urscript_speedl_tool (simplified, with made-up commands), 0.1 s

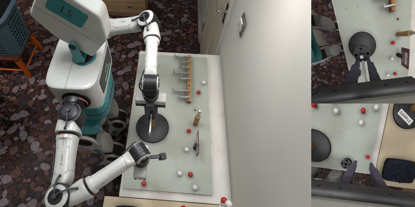R -61 1077 267, 0 100 0, -8 0 -100, 45. L -24 1020 518, 0 100 -4, 100 0 -8, 26. Base. Camera 1235, 0 87 50, 100 0 0

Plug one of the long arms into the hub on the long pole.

right: speedl(in_tool([0.001, 0.013, 0.033, 0.00, 0.00, 0.00]), a=5)
right: rq_move(166)
left: speedl(in_tool([-0.001, 0.001, -0.044, 0.00, 0.00, 0.00]), a=5)
left: rq_move(204)
set_base([0.000, 0.000, 0.00])
